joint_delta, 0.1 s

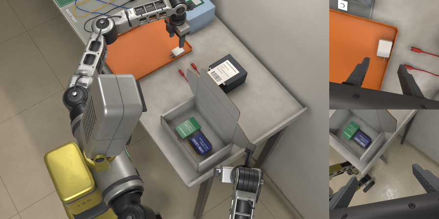R joints 110 70 -79 117 113 -88 -6, 388 -226 249, 22 36 -91, 84 -54 0, 110. L joints 95 53 -91 63 92 -94 17, 531 414 109, 0 -1 -100, 12 -99 1, 58. Torso joints 384. Base. Camera -2 -502 1450, 22 42 -88, 88 -47 0

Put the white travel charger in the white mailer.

R500499500499500500500500 L479491500483496520497500 B500500500
